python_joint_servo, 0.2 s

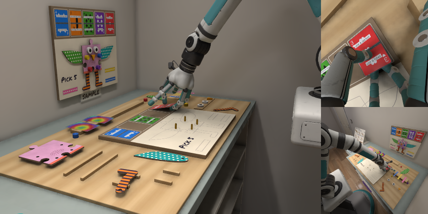R joints 15 23 120 23 15 144, 600 -114 44, 42 -1 -91, -91 1 -42, 25, tips 0 -21 146, 109 -35 133, 12 16 147, -12 16 147, -110 -36 132. Torso joints 642. Base. Camera 171 903 336, 40 -88 -27, -91 -42 0
arm.servo_j([0.255, 0.393, 2.094, 0.410, 0.255, 2.519])
arm.gripper.move(0.025)
arm.move_thumb(0.000, -0.021, 0.146)
arm.move_index(0.109, -0.035, 0.133)
arm.move_middle(0.012, 0.016, 0.147)
arm.move_ring(-0.012, 0.016, 0.147)
arm.move_little(-0.110, -0.036, 0.132)
torso.move(0.642)
base.move(0.000, 0.000, 0.000)

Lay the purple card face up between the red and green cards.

arm.servo_j([0.264, 0.347, 2.149, 0.439, 0.247, 2.480])
arm.gripper.move(0.027)
arm.move_index(0.112, -0.036, 0.129)
arm.move_middle(0.013, 0.017, 0.146)
arm.move_ring(-0.013, 0.018, 0.147)
arm.move_little(-0.112, -0.037, 0.129)
